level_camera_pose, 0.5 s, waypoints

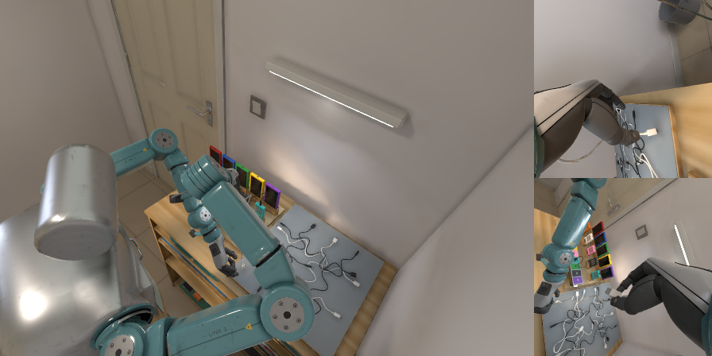R -33 581 476, 30 95 -2, 7 0 100, 2, tips 18 35 124, 18 59 125, 7 45 63. L -30 952 482, 62 78 10, -16 0 99, 32, tips 15 -14 125, 15 -79 125, 6 -44 75. Base. Camera 1843, 6 71 70, 100 -9 0
R492645369530595498507500600002t500500500i500500500m500500500 L492738371562578510484500599032t500500500i500500500m500500500 B500500500

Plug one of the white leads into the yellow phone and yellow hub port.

R492645369530595499507499600000t503525490i502476490 L493739371566575508488501599018t500489500i500511500
